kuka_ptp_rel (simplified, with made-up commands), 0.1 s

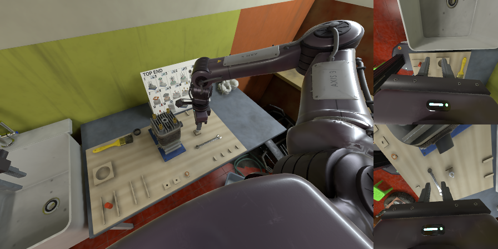R joints 111 53 -128 106 -67 7 72, 461 -278 963, 0 0 -100, 93 -37 0, 27. L joints 131 57 -137 100 -75 18 29, 477 362 1052, 0 0 -100, 99 -13 0, 30. Torso joints 795. Base. Head -28 52. Camera 123 -35 1498, 54 -29 -79, -47 -88 0

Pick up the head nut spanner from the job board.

R: PTP_REL {A1 -4.73, A2 1.50, A3 1.67, A4 -1.79, A5 1.29, A6 -2.35, A7 -6.50}
L: PTP_REL {A1 -0.06, A2 -0.04, A3 -0.01, A4 -0.05, A5 0.05, A6 0.00, A7 0.00}
